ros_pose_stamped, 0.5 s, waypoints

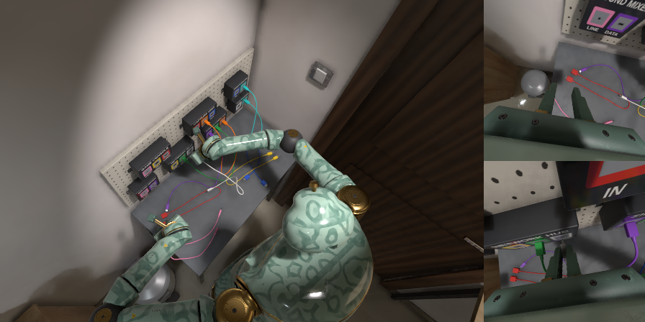R 607 -14 1009, 49 11 -87, 22 -98 0, 9. L 426 257 992, 49 8 -87, 17 -99 1, 30. Base. Camera 103 288 2103, 29 -36 -89, -63 -77 11
right_pose: {position: {x: 0.6067, y: -0.0139, z: 1.0085}, orientation: {x: -0.960, y: -0.104, z: -0.258, w: 0.029}}
right_gripper: {position: 0.0091}
left_pose: {position: {x: 0.4257, y: 0.2569, z: 0.9916}, orientation: {x: -0.963, y: -0.083, z: -0.254, w: 0.019}}
left_gripper: {position: 0.0299}
base: {forward: 0.0000, left: 0.0000, turn_left: 0.000}

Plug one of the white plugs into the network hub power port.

right_pose: {position: {x: 0.6165, y: -0.0129, z: 1.0092}, orientation: {x: -0.960, y: -0.104, z: -0.258, w: 0.029}}
right_gripper: {position: 0.0000}
left_pose: {position: {x: 0.4255, y: 0.2567, z: 0.9916}, orientation: {x: -0.963, y: -0.083, z: -0.254, w: 0.019}}
base: {forward: 0.0002, left: 0.0001, turn_left: 0.001}
